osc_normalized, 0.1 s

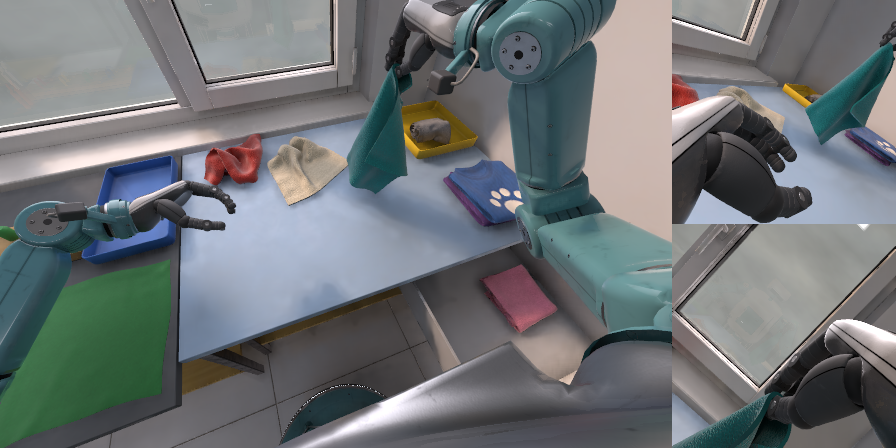R 595 -274 1025, 58 6 -81, 81 9 58, 0, tips 14 37 125, 21 52 126, 3 50 126. L 534 77 846, -46 -80 -38, -87 50 0, 28, tips 15 -25 125, 21 -68 125, 4 -68 125. Base. Head -20 54. Camera 203 -25 1204, 55 -20 -81, -34 -94 0

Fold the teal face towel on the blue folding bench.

[-0.046, 0.103, 0.029, 0.003, 0.011, -0.009, 1.00, 0.000, 0.000, 0.000, 0.000, 0.000, 0.000, 0.000, 0.000, 0.000, 0.000, 0.000, 0.000, 0.000, 0.000, 0.000, 0.41, 0.000, 0.000, 0.000, 0.000, 0.000, 0.000, 0.000, 0.000, 0.000, 0.000, 0.000, 0.000, 0.000, 0.000]
